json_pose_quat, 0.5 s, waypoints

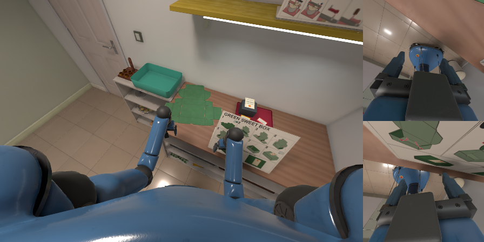R 389 -246 953, 0 0 -100, 0 -100 0, 94. L 479 117 988, 0 0 -100, 0 -100 0, 94. Base. Camera 101 4 1714, 55 3 -83, 5 -100 0
{"right": {"position": [0.389, -0.246, 0.953], "rotation": [0.000, 1.000, 0.000, 0.000], "gripper": 0.094}, "left": {"position": [0.479, 0.117, 0.988], "rotation": [0.000, -1.000, 0.000, 0.000], "gripper": 0.094}, "base": [0.000, 0.000, 0.000]}

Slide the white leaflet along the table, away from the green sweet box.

{"right": {"position": [0.400, -0.235, 0.957], "rotation": [-0.026, 0.996, -0.078, 0.026]}}
